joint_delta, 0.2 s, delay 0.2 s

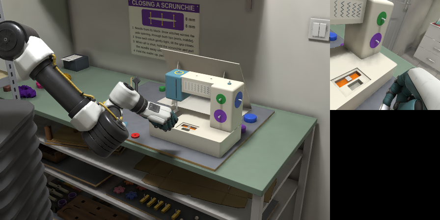R joints -22 44 110 -10 -85 123, 321 -542 918, 34 -19 -92, -14 -98 16, 2, tips 17 33 106, 18 57 108, 6 43 72, -9 41 64, -21 39 57. Torso joints 431. Base. Camera -916 -668 1570, 90 10 -42, 9 -100 -2

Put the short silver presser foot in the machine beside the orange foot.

R745445277558447396499t500500500i500498499m500500500r500500500l500500500 B500500500
